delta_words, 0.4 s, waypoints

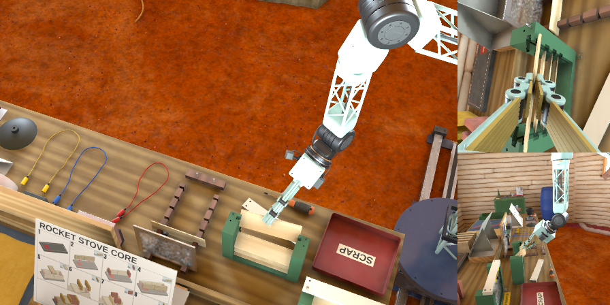R 129 1620 819, -57 66 -49, 26 71 66, 4. Base. Camera 1822, 0 84 55, 100 0 0

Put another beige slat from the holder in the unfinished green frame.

R left 9 down 28 near 27 cw 2 tipleft 2 close 4 B500500500
